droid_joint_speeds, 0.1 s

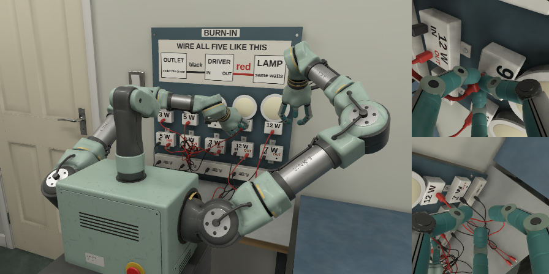R joints 150 51 -110 93 -109 109 3, 502 -327 374, 56 1 -83, -83 -2 -56, 23, tips 0 -19 147, 17 10 146, -17 10 147. L joints 122 4 -101 87 -137 73 107, 636 -114 289, 83 -26 -49, 53 62 58, 4, tips 0 6 143, 13 -1 145, -9 -7 145. Torso joints 198. Base. Camera -505 -367 583, 91 32 -28, 34 -94 2

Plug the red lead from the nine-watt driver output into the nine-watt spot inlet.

[0.00, 0.00, 0.00, 0.00, 0.00, 0.00, 0.00, 0.84, 0.000, 0.000, 0.000, 0.000, 0.000, 0.000, 0.000, 0.000, 0.000, 0.00, 0.00, 0.00, 0.00, 0.00, 0.00, 0.00, 0.96, 0.000, 0.000, 0.000, 0.000, 0.000, 0.000, 0.000, 0.000, 0.000, 0.000, 0.000, 0.000, 0.00]
